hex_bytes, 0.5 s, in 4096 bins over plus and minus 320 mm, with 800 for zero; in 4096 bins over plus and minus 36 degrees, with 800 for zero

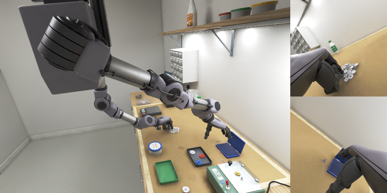R 350 561 763, 0 100 0, 99 0 14, 96, tips 15 -12 123, 26 105 124, 5 106 125, -16 106 122, -40 102 103. L 129 631 994, 46 86 20, -69 49 -54, 0, tips 21 -44 80, 20 -48 125, 5 -44 75, -11 -40 66, -27 -38 60. Base. Camera 1545, -3 35 94, 99 10 0

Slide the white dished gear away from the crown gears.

8008008008008008000008008008008008008008008008008008008008008008007E08187F1800800800FFF800800800800800800800800800800800800800800800800800800
